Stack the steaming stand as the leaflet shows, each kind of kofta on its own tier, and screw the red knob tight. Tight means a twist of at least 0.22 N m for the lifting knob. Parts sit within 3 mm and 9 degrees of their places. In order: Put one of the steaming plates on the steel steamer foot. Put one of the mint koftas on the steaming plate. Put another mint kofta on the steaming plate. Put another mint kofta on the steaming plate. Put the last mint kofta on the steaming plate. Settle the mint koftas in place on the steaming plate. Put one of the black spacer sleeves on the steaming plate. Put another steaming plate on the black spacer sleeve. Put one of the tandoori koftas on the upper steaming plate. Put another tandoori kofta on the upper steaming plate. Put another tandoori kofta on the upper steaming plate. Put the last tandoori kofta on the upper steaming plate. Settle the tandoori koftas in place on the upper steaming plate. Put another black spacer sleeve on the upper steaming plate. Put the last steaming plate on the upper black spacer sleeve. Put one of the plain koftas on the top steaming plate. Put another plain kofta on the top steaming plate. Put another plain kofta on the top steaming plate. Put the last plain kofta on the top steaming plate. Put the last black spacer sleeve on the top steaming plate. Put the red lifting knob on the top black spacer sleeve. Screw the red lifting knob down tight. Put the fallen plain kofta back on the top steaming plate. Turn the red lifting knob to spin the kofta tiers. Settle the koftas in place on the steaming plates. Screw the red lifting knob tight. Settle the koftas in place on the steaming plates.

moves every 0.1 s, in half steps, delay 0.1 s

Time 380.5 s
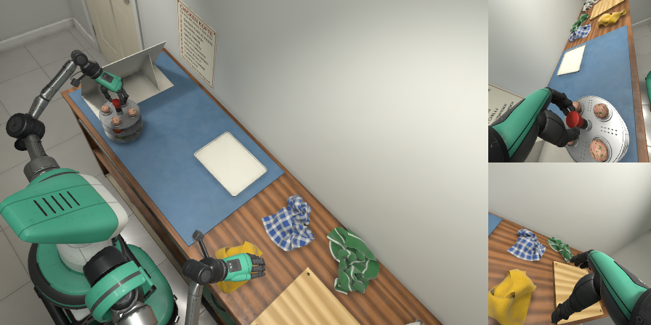C559 R529762311523597507593476528096t515488623i521606624m504606625r487607622l472604602e486768231 L396784486499600500400499507030t515476624i524430625m506431625r490458556l478458551e327771433

L500500497499402499500t501503500i500497500m500497500
L501502499500402497500t500505500i500496500m500496500r500501502l500501503
L501502501501402499500r500502506e473456457
L500502500500404500500r500501505l501503504
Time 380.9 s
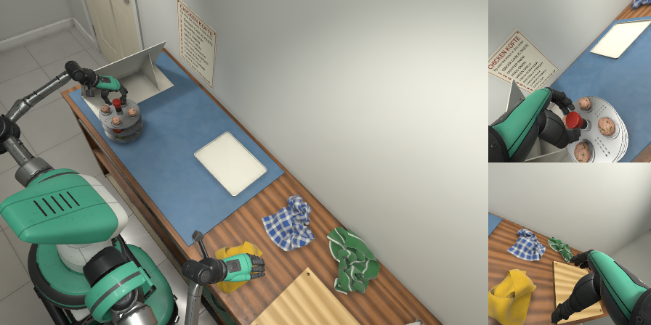C559 R529761311523597507593476527096t515488623i521606624m504606625r487607622l472604602e486769231 L396784486500600500417500444038t516480624i524426625m506427625r490459557l478459553e315758420

L500500500500404500500m500499500l501501504
L500500500500402500500r500500502l500500503
L501498501501406499500r500500502l500500503
L501498501501420499500r500500502
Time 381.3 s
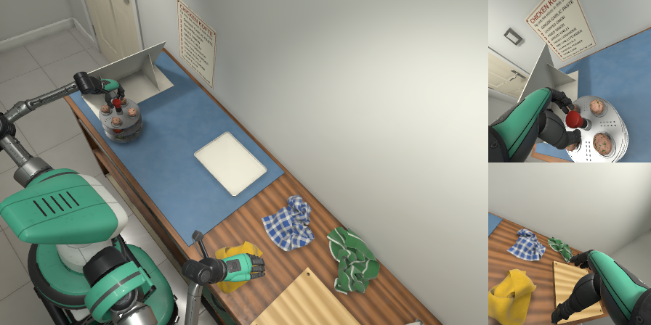C559 R529761311523597507593476527096t515488623i521606624m504606625r487607622l472604602e486769231 L395784486500600500470500405041t516481624i524425625m506425625r490459562l478460557e315752418

L500500500500440500500t499497500i499503500m500503500r500500504l501501502
L499502499499468501500t499495500i499505500m500505500
Lm500505500
L499498499500500500500t500495500i500505500m500505500
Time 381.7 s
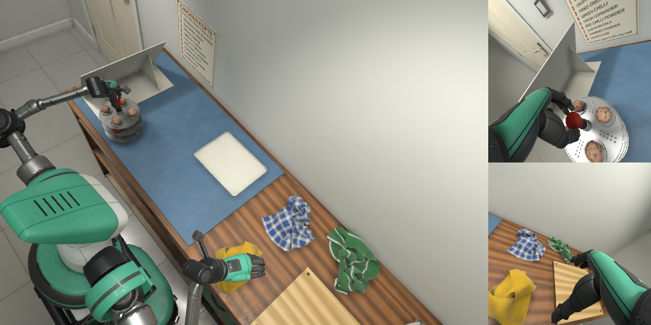C559 R529762311523597507593476528096t515488623i521606624m504606625r487607622l472604602e486769231 L396784486500600500505500400034t515478624i523429625m506429625r490460566l479461559e320753424

L500498500500506500500t500496500i500504500m500504500
L500500500500518500500t500498500i500501500m500501500
L500500500500532500500t501493498i500503499m500503498r500500498l500499499
L500500500500548500500t501487497i499505499m500505498r500500497l500500497
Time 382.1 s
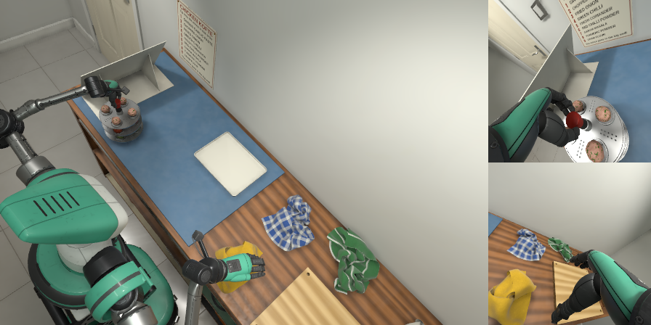C559 R529761311523597507593476528096t515488623i521606624m504606625r487607622l472604602e486769231 L395784486500600500497500400030t515476625i523431626m506432626r490460566l479461559e320753423

L500500500500560500500t500486497l501500497
L500498500500566500500t500486496i499507498m500507498r500500497l501500497
L500498500501568499500t500486497i500508498r500500497l501499497
L500498500501568499500
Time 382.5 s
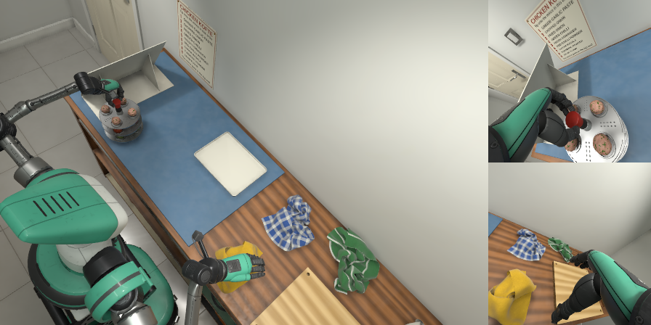C559 R529761311523597507593476528096t515488623i521606624m504606625r487607622l472604602e486769231 L395784486500600500457500410028t516474624i523432625m506432625r490460563l479461556e315753418

L500498500500566500500r500500497l500500498
L500498500500566500500l500500498
L500498500500568500500r500499497l500500498
L501498499501568499500
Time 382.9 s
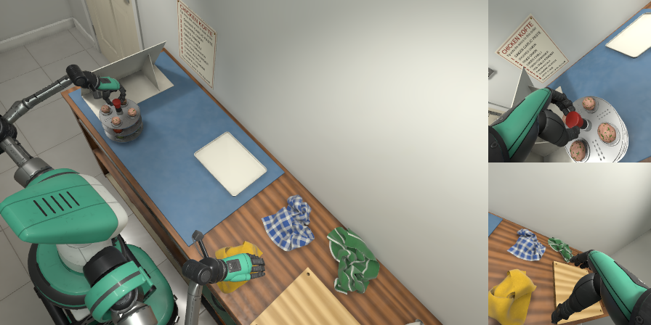C559 R529761311523597507593476528096t515488623i521606624m504606625r487607622l472604602e486769231 L395784486500600500421500438027t516475624i524432625m507432625r490460559l479460553e314756418

L500498500501568499500
L499498499501566501500t499486496r499499498l500499499
L499496499501566501500
L500496500501568501500
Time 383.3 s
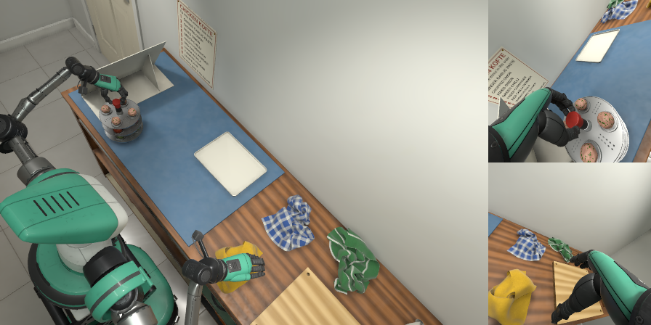C559 R529761311523597507593476528096t515488623i521606624m504606625r487607622l472604602e486769231 L396784486500600500402500480027t515474624i524432625m506432625r490458557l479460552e318763424

L500496500500566500500
L499498499500558500500r500499499l500499499
L499498499501548501500
L499496499501530501500
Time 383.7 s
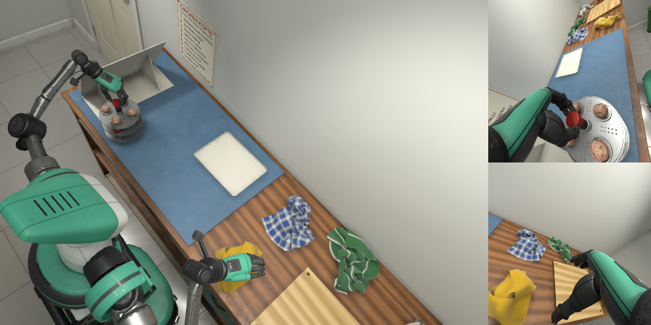C559 R529761312523597507593476528096t515488623i521606624m504606625r487607622l472604602e486769231 L396785486501600499403501523027t516474624i524432625m506432625r490458556l478459551e328772434

hold
hold
hold
hold
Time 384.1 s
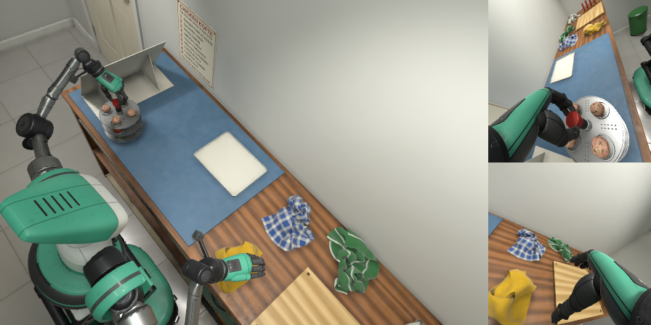C559 R529761311523597507593476528096t515488623i521606624m504606625r487607622l472604602e486769231 L396784486500600499405500531027t516474624i524432625m506432625r490457556l478458550e333774436

hold
hold
hold
hold
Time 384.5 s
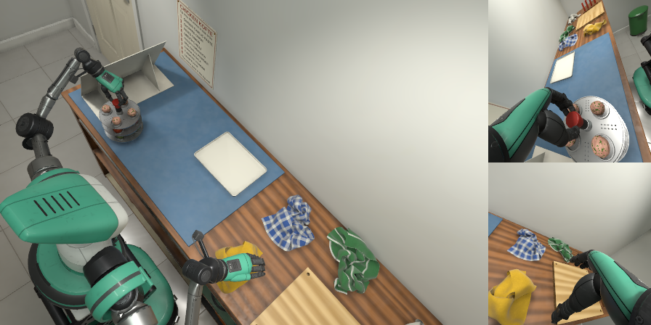C559 R529761311523597507593476528096t515488623i521606624m504606625r487607622l472604602e486769231 L396784486500600499405500531027t515474624i524432625m506432625r490457556l478458550e333774436

hold
hold
hold
hold
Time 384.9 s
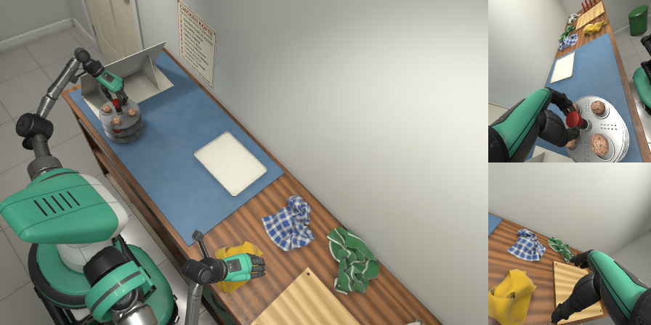C559 R529761311523597507593476528096t515488623i521606624m504606625r487607622l472604602e486769231 L396784486500600499405500531027t515474624i524432625m506432625r490457556l478458550e333774436

hold
hold
hold
hold
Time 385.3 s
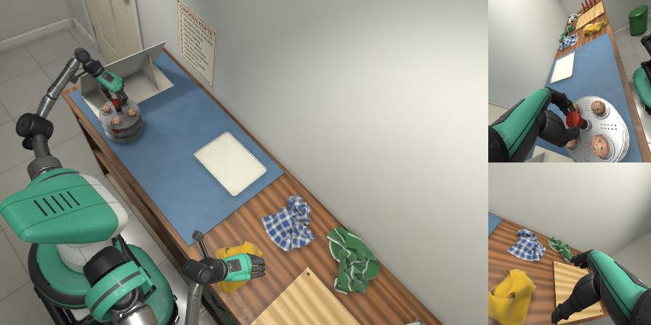C559 R529761311523597507593476528096t515488623i521606624m504606625r487607622l472604602e486769231 L396784486500600499405500531027t515474624i524432625m506432625r490457556l478458550e333774436

hold
hold
hold
hold
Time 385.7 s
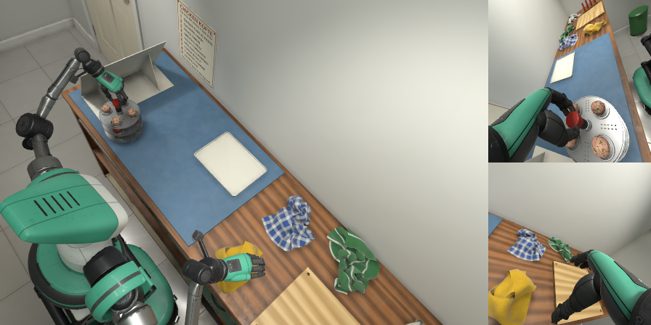C559 R529762311523597507593476528096t515488623i521606624m504606625r487607622l472604602e486769231 L396784486500600499405500531027t515474624i524432625m506432625r490457556l478458550e333774436

hold
hold
hold
hold
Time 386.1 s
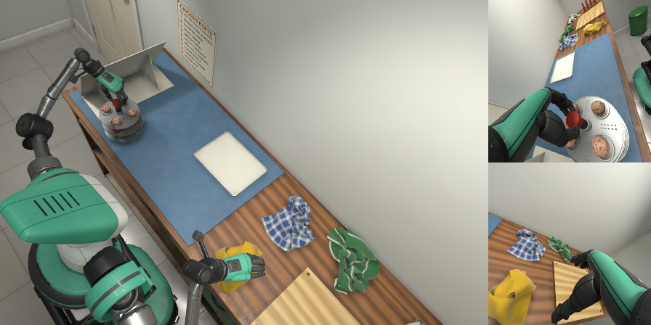C559 R529761311523597507593476528096t515488623i521606624m504606625r487607622l472604602e486769231 L396784486500600499405500531027t515474624i524432625m506432625r490457556l478458550e333774436

L499498499500498500500t499487497i498507498
L499498499500490500500t499494499i499503499m500503499
L499498499500476500500t500501500i501500500m500499500
L499498499500448500500i501499500
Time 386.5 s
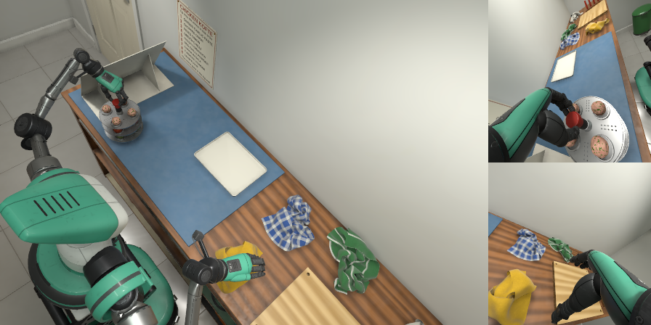C559 R529762311523597507593476528096t515488623i521606624m504606625r487607622l472604602e486769231 L396784486500600500404500527028t515475624i524432625m506432625r490457556l478458550e332774436

L500498500500420500500t501501500i500498500m500499500
L500500497499404499500t501502500i499497500m500498500
L500500497499400499500t501503500i500497500m500497500e441436432
L501502499499398499500t500505500i500496500m500495500r500502503l500500503
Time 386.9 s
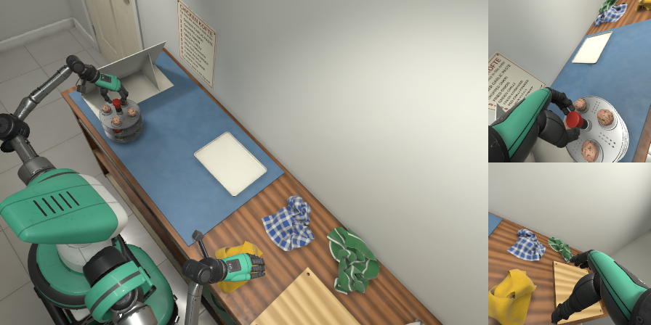C559 R529761311523597507593476528096t515488623i521606624m504606625r487607622l472604602e486769231 L395784486500600500404500473033t515477624i524429625m507429625r490457556l478458550e319763426

L503502500499400499500r500502506l500501503
L500502500500400500500r500501505l501502506
L500500500500400500500r500500503l500501503
L501500499500400500500r500500502l501502504
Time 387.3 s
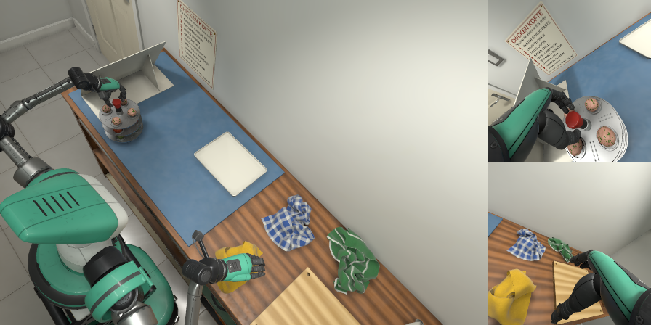C559 R529761311523597507593476528096t515488623i521606624m504606625r487607622l472604602e486769231 L395784486500600500443499418041t515481624i524426625m507425625r490459561l478460555e314753417

L503500500501404499500r500500502l501501503
L501500501501418499500r500500502l501501503e535498536
L499500501500440500500t500497500i499503500m500503500r500500504l500500502
L499500501500468500500t500495500i499505500m500505500
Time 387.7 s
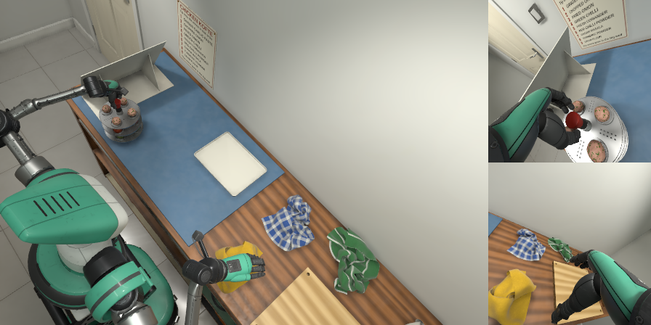C559 R529762311523597507593476528096t515488623i521606624m504606625r487607622l472604602e486769231 L396784486500600501501501400041t515481624i524426625m507425625r490459564l479461559e319749421

L499500499t500495500m500505500
Lt500496500i500505500m500505500
L499500499497502500500t500496500i500504500m500504500
Lt499500500i501500500m500501500
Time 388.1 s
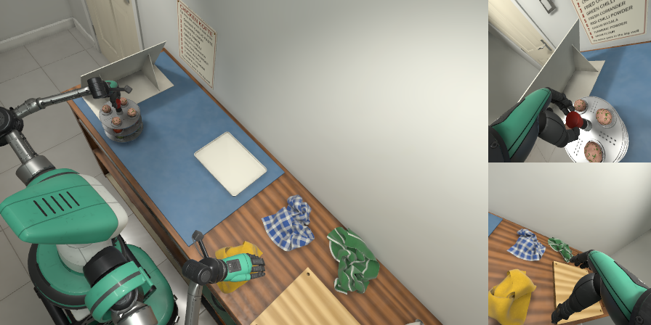C559 R529761311523597507593476528096t515488623i521606624m504606625r487607622l472604602e486769231 L395784486500600501510501400031t515476624i524431625m507431626r490459566l478461559e321749423

Lt500496499i500502499m500502499r500500499
Lt500492498i499503499m500504498r500500497l501500497
Lt501492498
Lt501492499i499504500m500504499r500500497
L500498500500504500500t501487497i499507499m499507498r500500497l501499497
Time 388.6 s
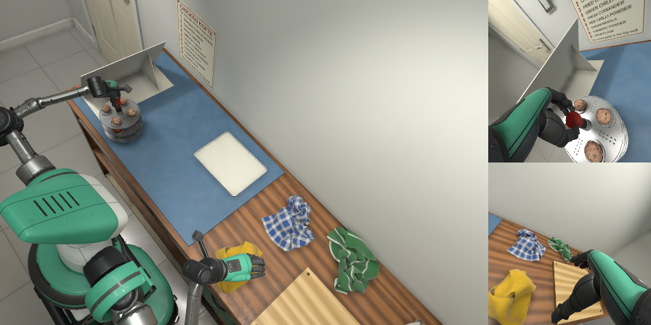C559 R529761311523597507593476527096t515488623i521606624m504606625r487607622l472604602e486769231 L395784486500600500509500400029t515475624i523431625m507432625r490460564l479461557e321749423

L500500500500508500500t502480495i499511498m499510497
L500500500501516499500t502480494i499511497r500500497
L500500500501522501500t502478494i499511497m500510497r500500497l500500498
L500500500500526500500l500500498
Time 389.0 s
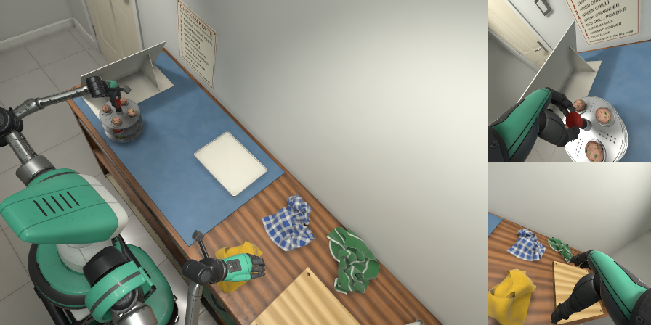C559 R529761311523597507593476528096t515488623i521606624m504606625r487607622l472604602e486769231 L395784486501600500504500400027t516475624i523432625m506433625r490460561l479460554e320750422

L501500501500528500500t500479494r500499497l500500498
L501500501500530500500l500499498
L500500500500530500500
L500500500500528500500
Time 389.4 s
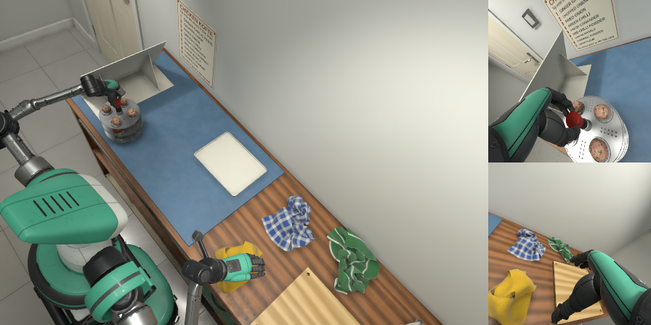C559 R529761311523597507593476528096t515488623i521606624m504606625r487607622l472604602e486769231 L395784486500600500485500401027t517475624i523432625m506434625r490459558l479460552e318751420

L501500501501528499500t498479494r499499499l500499499
L501500501501528499500
L501500501500528500500
L501500501500528500500
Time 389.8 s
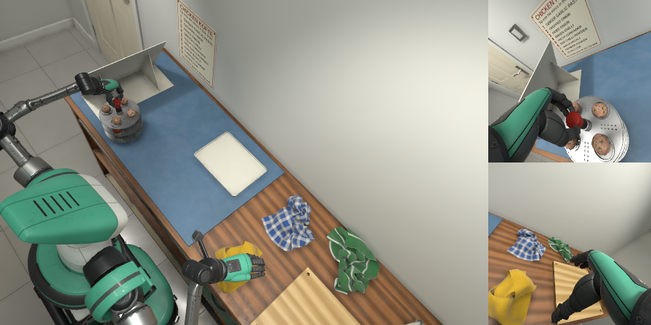C559 R529761311523597507593476528096t515488623i521606624m504606625r487607622l472604602e486769231 L395784486501600500466500406027t517475624i523432625m506434625r490458556l478458551e315751418

L501500501500530500500
L500500500500526500500t497478494r500499499
L501500501500518500500
L501500501500512500500
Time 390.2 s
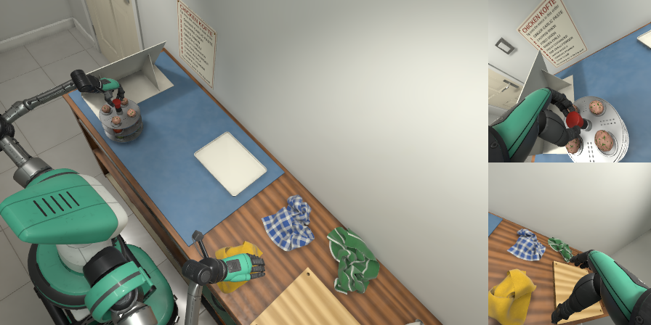C559 R529761311523597507593476528096t515488623i521606624m504606625r487607622l472604602e486769231 L395784486500600500449500414027t517475624i523432625m506434625r490458556l478458551e314753417

L500500500500510500500t496478493
L500500500501510499500
L501500501501510499500
L501500501500510500500
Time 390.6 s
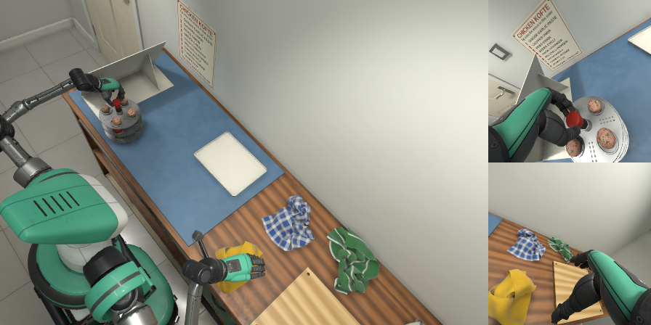C559 R529761311523597507593476528096t515488623i521606624m504606625r487607622l472604602e486769231 L395784486500600500443500418026t517475624i523432625m506434625r490457556l478458550e314753417

L501500501500512500500t495479493
L501500501500512500500
L500500500500510500500
L500500500500510500500
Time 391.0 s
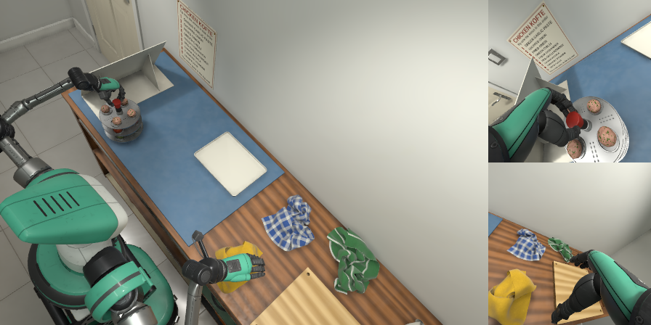C559 R529761311523597507593476528096t515488623i521606624m504606625r487607622l472604602e486769231 L395784486500600500437500422027t517475624i523433625m506434625r490457556l478458550e314754417

L501500501500510500500
L501500501500510500500t494479493
L500500500500510500500
L499500501500512500500
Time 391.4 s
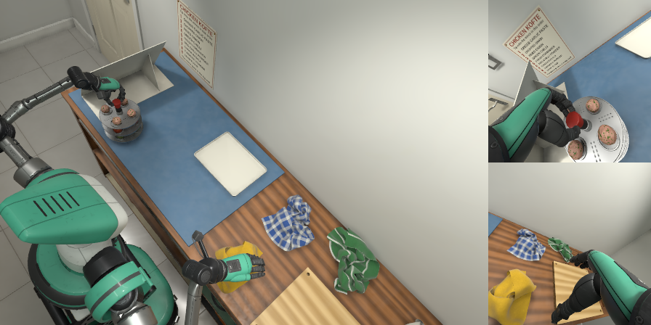C559 R529761311523597507593476528096t515488623i521606624m504606625r487607622l472604602e486769231 L395784486500600500432500426027t517475624i523433625m506434625r490457556l478458550e314755417

L499500501500512500500
L500500500500510500500
L501500501500510500500t493479493
L500500503500512500500
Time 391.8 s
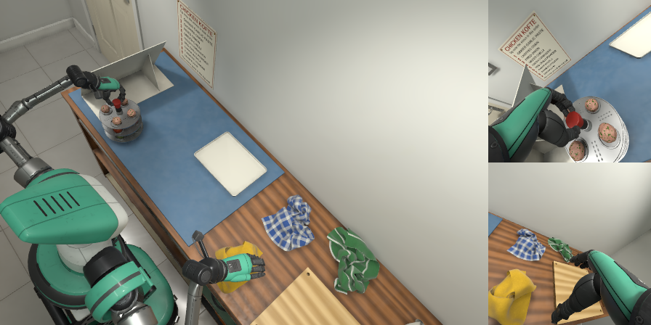C559 R529761311523597507593476527096t515488623i521606624m504606625r487607622l472604602e486769231 L395784486500600500428500431027t517475624i523432625m506434625r490457556l478458550e314755418

L499500501500512500500
L499500501500510500500
L500500503500510500500
L500500503500510500500
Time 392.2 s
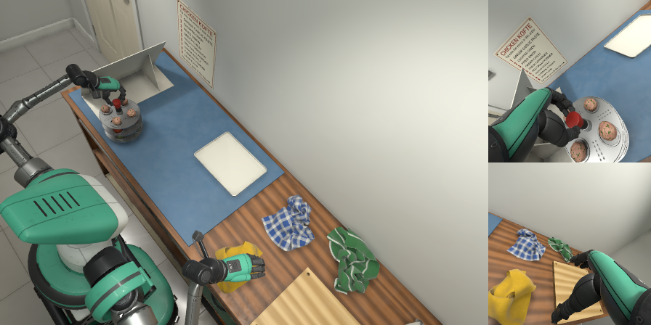C559 R529762311523597507593476527096t515488623i521606624m504606625r487607622l472604602e486769231 L395784486500600500423500436027t517475624i523432625m506434625r490457556l478458550e314756418

L499500501501512499500
L499500501501516499500t492479493m501508497
L500500503500522500500
L500500503501522501500
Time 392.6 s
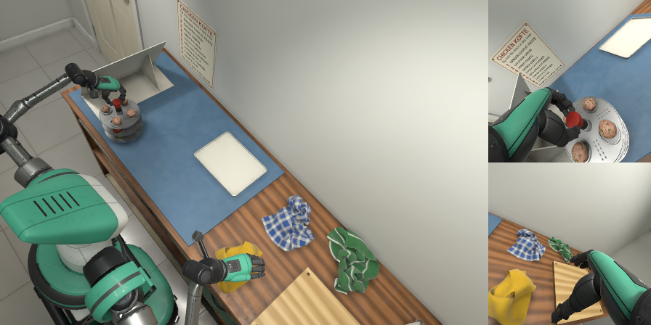C559 R529761311523597507593476528096t515488623i521606624m504606625r487607622l472604602e486769231 L395784486501600500419501442027t517475624i523432625m506434625r490457556l478458550e314757419

L499500501500516500500
L500500500500492500500
hold
L499500501500494500500
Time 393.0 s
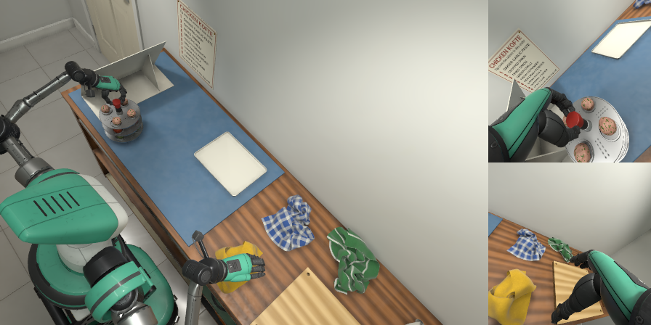C559 R529761311523597507593476528096t515488623i521606624m504606625r487607622l472604602e486769231 L396784486500600500415500448027t516475624i523433625m507434625r490457556l478458550e315758420

hold
hold
L499500501500506500500
L499500501500512500500
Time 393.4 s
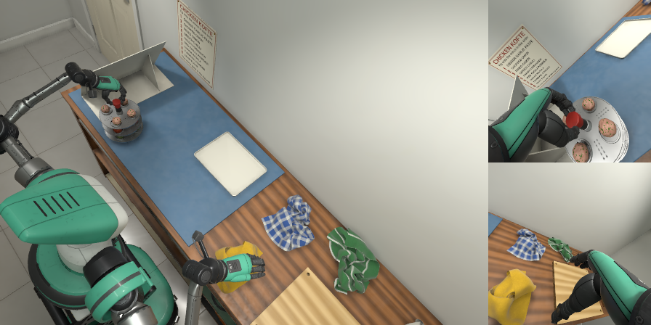C559 R529761311523597507593476527096t515488623i521606624m504606625r487607622l472604602e486769231 L396784486501600500417500445027t515475624i523433625m507433625r490457556l478458550e314758419

L499500501500518500500
L500500500500522500500
L500500500500520500500
L499500501500494500500
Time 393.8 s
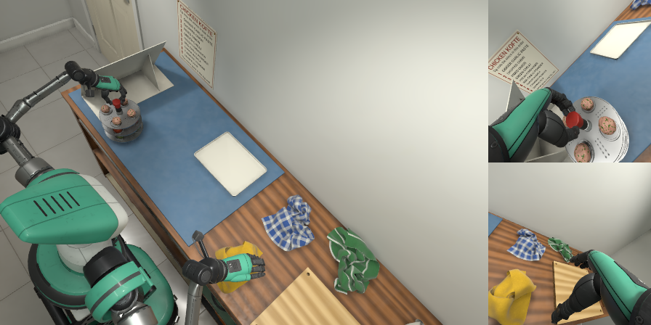C559 R529761311523597507593476528096t515488623i521606624m504606625r487607622l472604602e486769231 L396784486501600500412500453027t515475624i523432625m507433625r490457556l478458550e315759420

hold
hold
hold
hold
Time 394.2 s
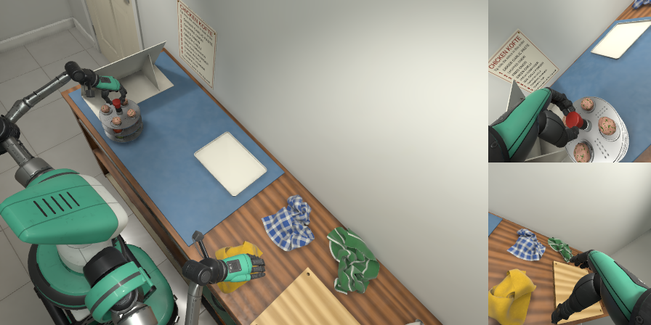C559 R529761311523597507593476527096t515488623i521606624m504606625r487607622l472604602e486769231 L395784486501600500413500450027t514474624i524433625m507433625r490457556l478458550e315759420

L499500501500506500500
L499500501500510500500
L500500500500518500500
L500500500500522500500
L500500500500526500500
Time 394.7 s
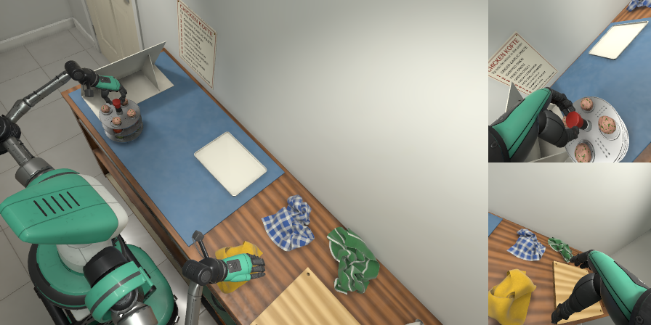C559 R529761311523597507593476528096t515488623i521606624m504606625r487607622l472604602e486769231 L395784486501600500410500455027t514474624i523432625m507433625r490457556l478458550e315759421

L501500499500526500500t499481495i499512497
L500500497500526500500
L502500496500524500500t502481495
L502500496500518500500
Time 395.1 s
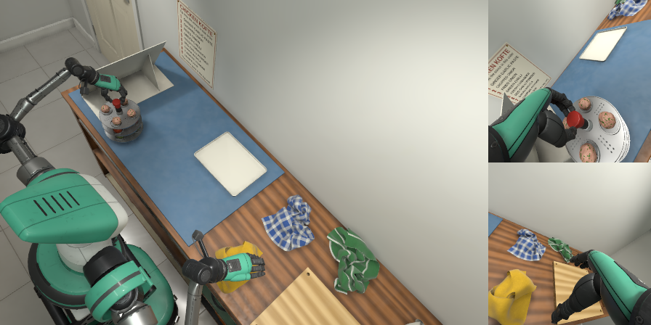C559 R529761312523597507593476528096t515488623i521606624m504606625r487607622l472604602e486769231 L395784487501600500404501471025t510473623i524432626m507434625r490457556l478458550e317762424

hold
L502500493499506501500
L502500493499506501500t502481495i498513496
L502500493499506501500
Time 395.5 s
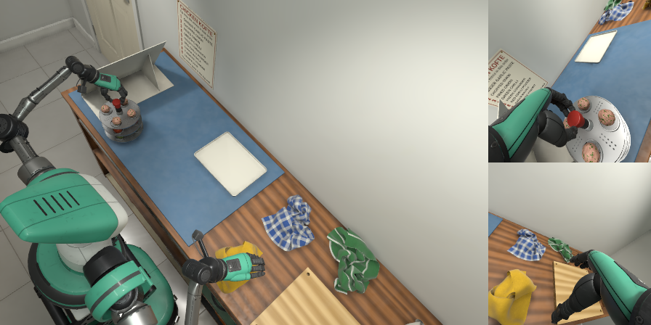C559 R529761312523597507593476528096t515488623i521606624m504606625r487607622l472604602e486769231 L395784487501600500402501478025t511473624i524431626m507434625r490457556l478458550e319763425

L500500494500506500500
hold
Lt503482495i499514496
hold
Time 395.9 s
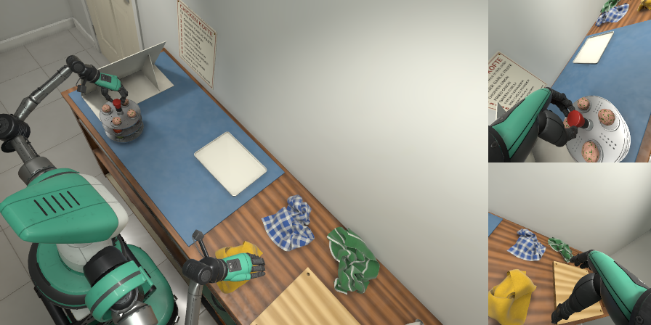C559 R529761312523597507593476528096t515488623i521606624m504606625r487607622l472604602e486769231 L396784487501600500402501481025t512472624i523431625m507434625r490457556l478458550e319764426

hold
L499500493499506501500t504482495
L500500494499510501500
L500500494499518501500
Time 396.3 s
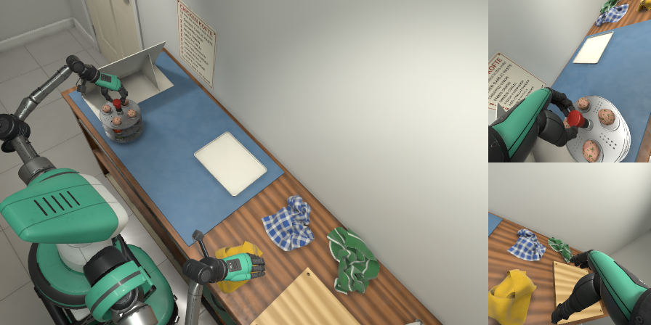C559 R529761312523597507593476528096t515488623i521606624m504606625r487607622l472604602e486769231 L396784487501600500402501482025t513473624i524431625m507434625r490457556l478458550e319764426

L500500494500522500500
L500500494500524500500
L499500496500524500500
L499500496499526501500
